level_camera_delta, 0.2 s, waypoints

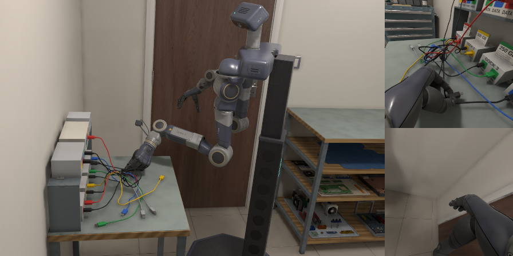R 34 700 2129, 0 100 0, -95 0 30, 96, tips 15 -12 123, 21 106 124, 4 106 125, -13 107 122, -28 104 102. L -226 803 1534, -64 76 -8, -12 0 99, 1, tips 16 -35 125, 16 -57 126, 7 -45 63, -11 -43 56, -22 -42 51. Base. Camera 834, 3 36 93, 100 -8 0

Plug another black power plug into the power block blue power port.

R500500500500500500500 L525469501500500500499t500487496i502513496m500500500r500500500l500500500
